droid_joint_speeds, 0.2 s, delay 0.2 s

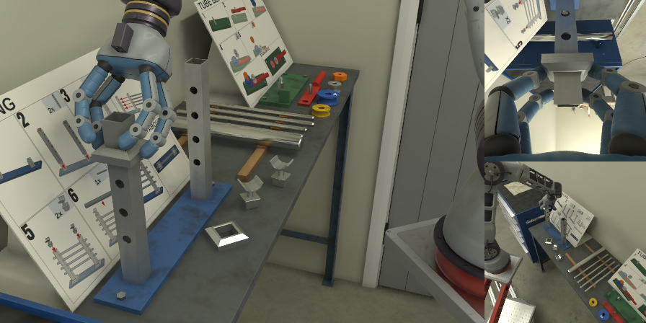R joints 39 19 109 47 62 153, 764 -185 243, 40 51 -76, -78 63 0, 52, tips 18 -31 147, 18 37 147, -18 25 146, -18 -25 146. Torso joints 419. Base. Camera 819 445 539, -30 -83 -47, -94 34 0

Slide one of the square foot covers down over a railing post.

[0.01, 0.29, 0.15, 0.23, -0.27, -0.41, 0.71, 0.000, -0.013, 0.006, 0.000, 0.018, 0.006, 0.000, 0.027, 0.007, 0.000, -0.026, 0.008, 0.000, 0.000, 0.000, 0.00]
